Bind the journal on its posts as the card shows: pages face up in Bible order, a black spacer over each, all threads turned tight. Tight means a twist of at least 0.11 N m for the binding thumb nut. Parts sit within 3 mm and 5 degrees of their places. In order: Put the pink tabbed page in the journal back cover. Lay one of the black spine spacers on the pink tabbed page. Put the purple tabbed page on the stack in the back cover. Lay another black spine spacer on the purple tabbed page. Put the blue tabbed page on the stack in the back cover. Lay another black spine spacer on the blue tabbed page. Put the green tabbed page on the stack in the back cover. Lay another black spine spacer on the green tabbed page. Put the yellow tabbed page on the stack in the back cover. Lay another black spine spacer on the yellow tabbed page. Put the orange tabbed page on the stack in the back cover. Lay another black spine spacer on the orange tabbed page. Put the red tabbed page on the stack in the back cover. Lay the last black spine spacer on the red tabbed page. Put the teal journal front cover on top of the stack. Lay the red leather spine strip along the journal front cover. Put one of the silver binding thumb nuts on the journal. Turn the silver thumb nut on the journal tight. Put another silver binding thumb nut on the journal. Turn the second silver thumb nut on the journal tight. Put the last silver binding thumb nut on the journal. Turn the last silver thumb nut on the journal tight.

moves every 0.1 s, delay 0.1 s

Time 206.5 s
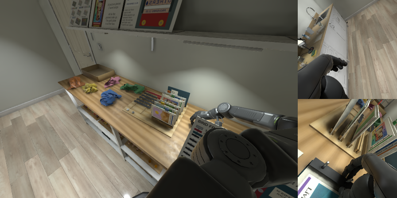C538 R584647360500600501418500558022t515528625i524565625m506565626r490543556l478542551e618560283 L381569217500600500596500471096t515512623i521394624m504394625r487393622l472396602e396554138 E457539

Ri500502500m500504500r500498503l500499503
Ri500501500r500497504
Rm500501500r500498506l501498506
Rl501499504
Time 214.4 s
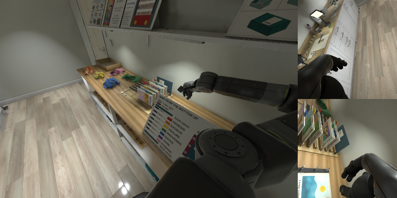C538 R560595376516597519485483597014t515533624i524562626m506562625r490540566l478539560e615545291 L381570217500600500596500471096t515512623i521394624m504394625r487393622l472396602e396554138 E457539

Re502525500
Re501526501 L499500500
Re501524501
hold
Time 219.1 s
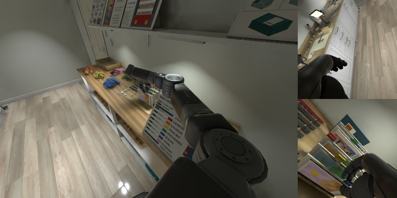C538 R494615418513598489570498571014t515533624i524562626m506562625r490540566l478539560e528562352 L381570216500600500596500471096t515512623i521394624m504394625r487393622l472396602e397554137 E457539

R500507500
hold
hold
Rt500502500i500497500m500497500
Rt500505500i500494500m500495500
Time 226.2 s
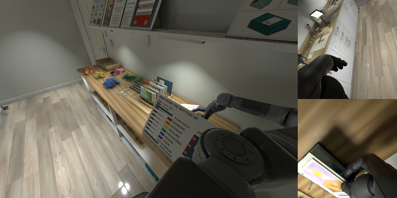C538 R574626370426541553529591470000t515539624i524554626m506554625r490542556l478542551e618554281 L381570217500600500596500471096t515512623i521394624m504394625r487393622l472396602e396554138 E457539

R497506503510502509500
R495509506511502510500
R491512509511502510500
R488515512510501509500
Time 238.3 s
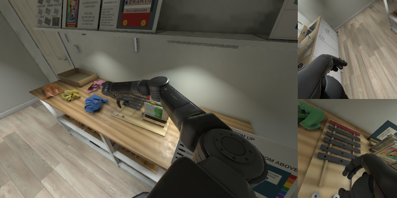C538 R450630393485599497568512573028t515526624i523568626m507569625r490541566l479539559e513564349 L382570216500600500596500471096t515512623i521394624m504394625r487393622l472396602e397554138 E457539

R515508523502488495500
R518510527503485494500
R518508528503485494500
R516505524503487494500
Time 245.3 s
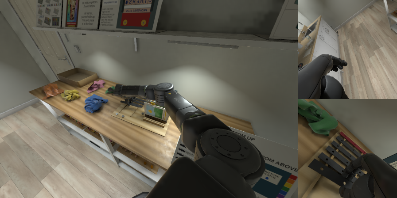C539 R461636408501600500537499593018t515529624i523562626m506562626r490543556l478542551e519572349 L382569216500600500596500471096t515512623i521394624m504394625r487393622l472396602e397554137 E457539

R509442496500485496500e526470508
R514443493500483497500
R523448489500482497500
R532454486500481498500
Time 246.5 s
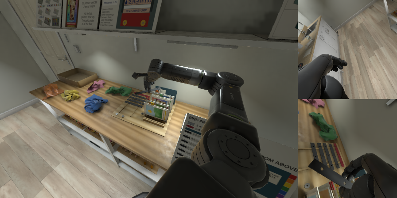C538 R502594391503600506468496595018t515529624i523562626m506562626r490543556l478542551e579555341 L381569216500600500596500471096t515512623i521394624m504394625r487393622l472396602e397554137 E457539

R555500479499486502500
R554502480499485502500e548507447 Le500499500
R554506481499485502500
R553510483499484502500
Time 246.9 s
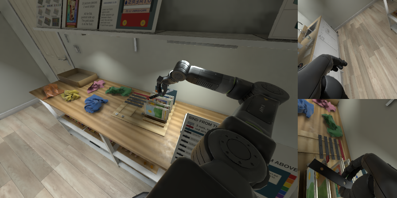C538 R524594382499600506450495586018t515529624i523562626m506562626r490543556l478542551e601556322 L381569216500600500596500471096t515512623i521394624m504394625r487393622l472396602e396554138 E457539

R553515484499484501500
R552520487499483501500e521507453
R549526490499483500500e514511462
R546531494499483499500
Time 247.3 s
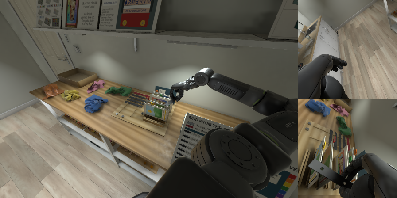C538 R545601376496600504432494573018t515529624i523562626m506562626r490543556l478542551e613559301 L381569216500600500596500471096t515512623i521394624m504394625r487393622l472396602e396554138 E457539

R541538497498483498500
R536543501498484497500
R530546503499485497500e498511503
R524547504499487498500e497512506
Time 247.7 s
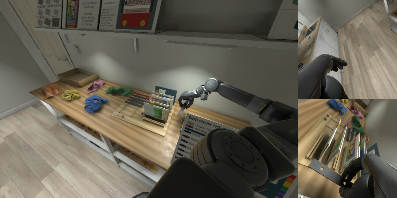C538 R561617375497600501417497556018t515529624i523562626m506562626r490543556l478542551e615563293 L381569217500600500596500471096t515512623i521394624m504394625r487393622l472396602e396554138 E457539

R517543503499491498500e496511509
R511535502500494498500
R505524501
R502515501500498499500
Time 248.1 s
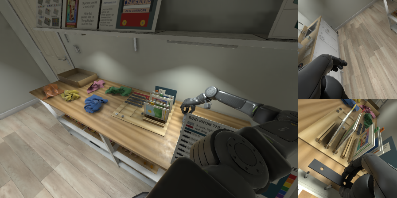C538 R568633375499600500411500546018t515529624i523562626m506562626r490543556l478542551e614567296 L381569216500600500596500471096t515512623i521394624m504394625r487393622l472396602e396554138 E457539

R499506501
hold
hold
R499499500
hold
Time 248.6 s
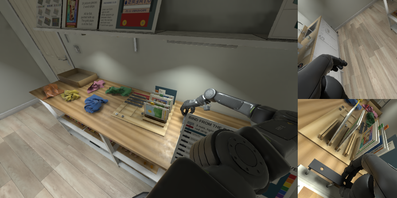C538 R568636376500600500411500545018t515529624i523562626m506562626r490543556l478542551e613568297 L381569216500600500596500471096t515512623i521394624m504394625r487393622l472396602e396554138 E457539

hold
hold
R497499500
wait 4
Re500495502
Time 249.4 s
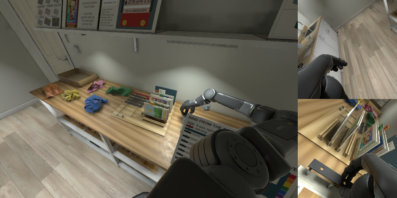C538 R568636376500600500411500545018t515529624i523562626m506562626r490543556l478542551e613568297 L381569216500600500596500471096t515512623i521394624m504394625r487393622l472396602e396554138 E457539

Re500487505
Re500482506
Re500481505
Re500483504
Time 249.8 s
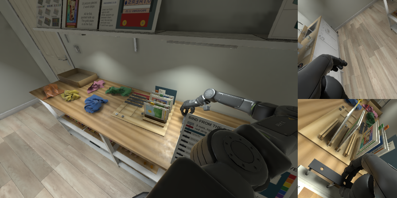C538 R568636376500600500411500545018t515529624i523562626m506562626r490543556l478542551e613564299 L381569216500600500596500471096t515512623i521394624m504394625r487393622l472396602e396554138 E457539

hold
hold
hold
hold
R499501495500501500500
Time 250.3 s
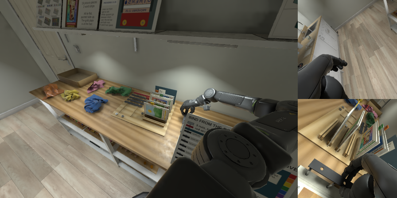C538 R568636376500600500411500545018t515529624i523562626m506562626r490543556l478542551e613559300 L381569216500600500596500471096t515512623i521394624m504394625r487393622l472396602e396554138 E457539

R499502489501501499500
R499503486501502499500
R499502487
R499501492
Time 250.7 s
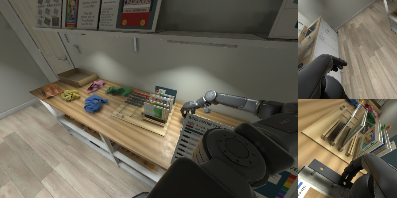C538 R568637372501600501411500546018t515529624i523562626m506562626r490543556l478542551e614558297 L381569216500600500596500471096t515512623i521394624m504394625r487393622l472396602e396554138 E457539

hold
R499501501500500499500
R499502501
R499502500
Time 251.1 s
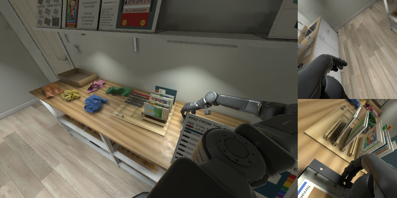C538 R568637370501600501412501547018t515529624i523562626m506562626r490543556l478542551e615558296 L381569216500600500596500471096t515512623i521394624m504394625r487393622l472396602e396554138 E457539

R499502500
R499502500
R499502501
R499502501
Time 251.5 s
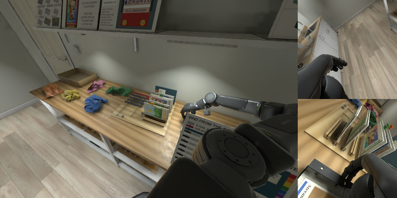C538 R568639370501600501412501547018t515529624i523562626m506562626r490543556l478542551e615558296 L381569216500600500596500471096t515512623i521394624m504394625r487393622l472396602e396554138 E457539

R499502501
R499501500
hold
hold
R499501500
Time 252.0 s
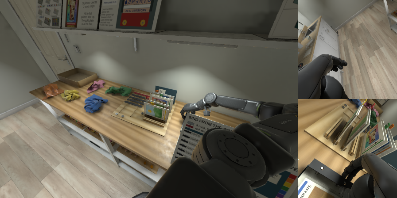C538 R568639370501600501412501547018t515529624i523562626m506562626r490543556l478542551e615558296 L381569216500600500596500471096t515512623i521394624m504394625r487393622l472396602e396554138 E457539

R499502500
R499502500
R499501501
R499501501
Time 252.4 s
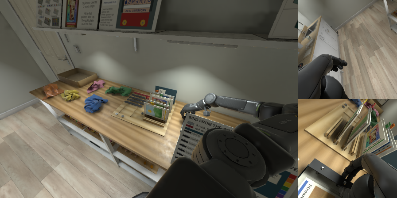C538 R568640370501600501412501547018t515529624i523562626m506562626r490543556l478542551e615559297 L381569216500600500596500471096t515512623i521394624m504394625r487393622l472396602e396554138 E457539

R498501501
hold
R498501500
R499501499
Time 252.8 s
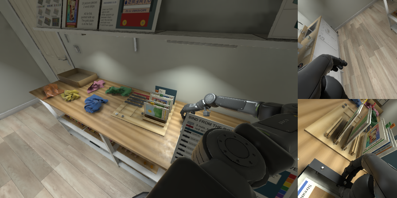C538 R568640371501600501412501547018t515529624i523561625m506562625r490543556l478542551e614559297 L381569216500600500596500471096t515512623i521394624m504394625r487393622l472396602e396554138 E457539

hold
R500500500
R499501501
R499505501t500512497
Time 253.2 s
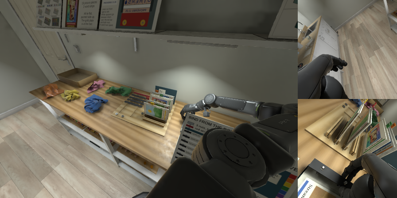C538 R568641370501600501412501547018t515529624i523562626m506562626r490543556l478542551e614559297 L381569216500600500596500471096t515512623i521394624m504394625r487393622l472396602e396554138 E457539

R499508501
R499509500
R499508501t500509498i499495499m500496498
R499506500t500503499i500498499m500499499
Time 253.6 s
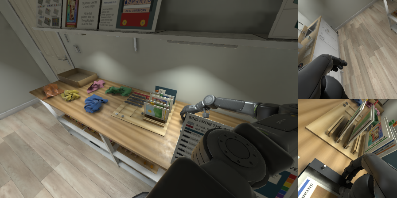C538 R568644370501600501412501547018t515529624i523561626m506562626r490543556l478542551e614560298 L381569216500600500596500471096t515512623i521394624m504394625r487393622l472396602e396554138 E457539

R499502500t500499500i500501500m500501500
Rt500499500i500501500m500501500
Rt500498500i500502500m500502500
Rt500498500i500503500m500503500
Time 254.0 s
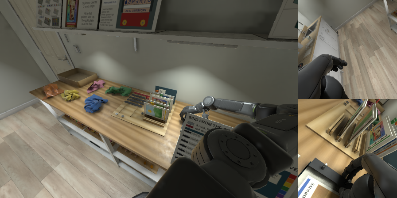C538 R568645370501600501412501547021t515528624i523563626m506563626r490543556l478542551e614560298 L381569216500600500596500471096t515512623i521394624m504394625r487393622l472396602e396554138 E457539

Rt500496500i500506500m500506500r500499501l500499501
Rt500498500m500504500r500499502l501497503
Rr500498506l501497504
Rr500499504l501499505
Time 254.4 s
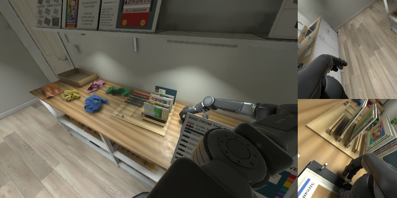C538 R568645370501600501412501547029t515524624i523569626m506569626r490542557l478540553e614560298 L381569216500600500596500471096t515512623i521394624m504394625r487393622l472396602e396554138 E457539

Rr500499506l500500504
Rr500499505l500500502
Rl500500502
Rr500500502
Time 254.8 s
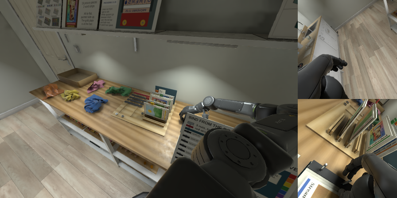C538 R568645370501600501412501547030t515524624i523569626m506569626r490541563l478539557e614560298 L381569216500600500596500471096t515512623i521394624m504394625r487393622l472396602e396554138 E457539

Rr500500501l501500502
hold
R499496501
R499490501l500500501
R499480500t500506500i500494500m500494500
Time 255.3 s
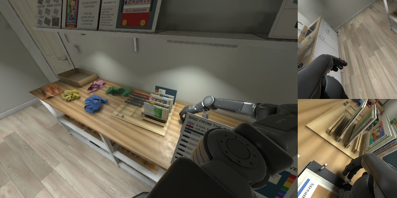C538 R568645370501600501412501547030t515524624i523569626m506569626r490540566l479539559e614560298 L381569216500600500596500471096t515512623i521394624m504394625r487393622l472396602e396554138 E457539

R499469500
R498460502500504500500i500494500m500494500
R496454505500509499500i500498499m500499499
R493455508500514499500t501507498i500495498m500496498r500500499l500500499
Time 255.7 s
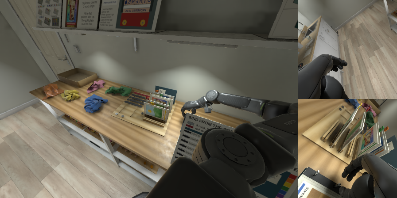C538 R568629371502600501414501552018t515530624i523563626m506562625r490540566l479539560e615554294 L381569216500600500596500471096t515512623i521394624m504394625r487393622l472396602e396554138 E457539

R491463509501517498500t500501500i500498500m500499500r500500501l501500500
R490471511501519498500t501506498i500496499m500496499r500500499l500500499
R489475512501519498500t501510497i499495499m500495499r500500497l501500497
R486476512501519499500t500499501i500501501m500501501r500500501l500500501
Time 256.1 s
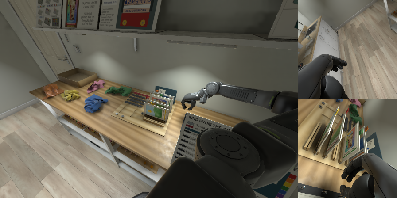C538 R565618375505600502427502569010t515535623i523559625m506560624r490540565l479539559e615548293 L381569216500600500596500471096t515512623i521394624m504394625r487393622l472396602e396554138 E457539

R484478512501520498500m500503501r500500501l500500501
R482479512501520498500i501504501
R480480512501519498500
R479481513502519498500t500499500
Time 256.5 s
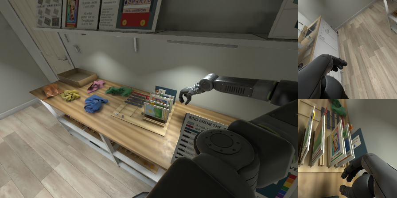C538 R559609379508600501448503586013t515533625i524561626m506561625r490540566l478539559e613541297 L381569216500600500596500471096t515512623i521394624m504394625r487393622l472396602e396554138 E457539

R478483514502520498500
R476484515502520498500
R475485515502520498500
R475487515501520498500
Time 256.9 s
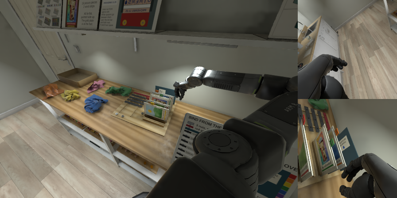C538 R551602385511599501473502596014t515532625i524561625m506561625r490540566l478539559e610542306 L381569216500600500596500471096t515512623i521394624m504394625r487393622l472396602e396554138 E457539

R475488515501520498500
R474490516501519498500
R474492517501519498500
R474495517501519498500
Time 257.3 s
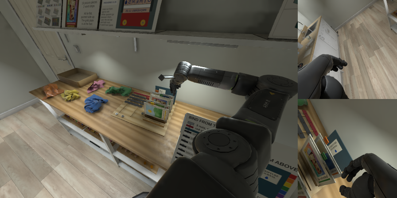C538 R541598391513599500500500600014t515532625i524561625m506561625r490540566l478539559e602549320 L381569216500600500596500471096t515512623i521394624m504394625r487393622l472396602e396554138 E457539

R474496518501519498500
R474499518501519497500
R475503518500519497500e457520532
R478510516500516498500
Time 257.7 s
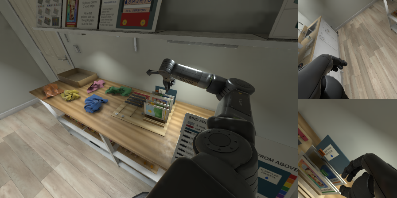C538 R531597397515599497527499596014t515532625i524561625m506561625r490540566l478539559e588559335 L381569216500600500596500471096t515512623i521394624m504394625r487393622l472396602e396554138 E457539

R483518512501512499500
R490522506501507499500
R496518503500503499500
R499510501
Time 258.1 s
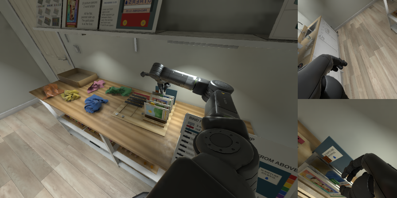C539 R526604401516599495541498591014t515532625i524561625m506561625r490540566l478539559e576565342 L381570216500600500596500471096t515512623i521394624m504394625r487393622l472396602e397554137 E457539

hold
hold
hold
R500503500
R500508500500501500500
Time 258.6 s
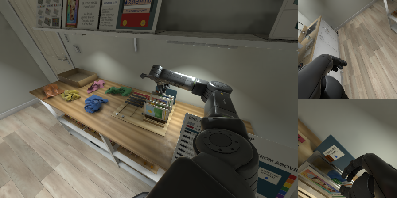C538 R525606402516598494541498591014t515532625i524561625m506561625r490540566l478539559e576566342 L381570216500600500596500471096t515512623i521394624m504394625r487393622l472396602e397554137 E457539

R500515500
R500521500501500500500
R500522500501500500500
R500519500
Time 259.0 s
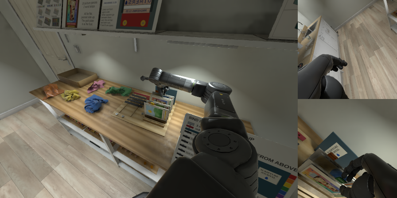C538 R525612402516599495542498591014t515532625i524561625m506561625r490540566l478539559e576567342 L381570216500600500596500471096t515512623i521394624m504394625r487393622l472396602e397554137 E457539

R499513500
R499508500
hold
R500501501
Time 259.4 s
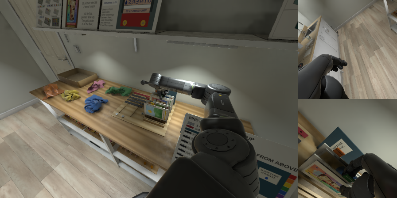C538 R525618402516599495542498591014t515532625i524561625m506561625r490540566l478539559e576569342 L381570216500600500596500471096t515512623i521394624m504394625r487393622l472396602e397554137 E457539

R500500500
Rt500506500i500495500m500495500
hold
Ri500495500
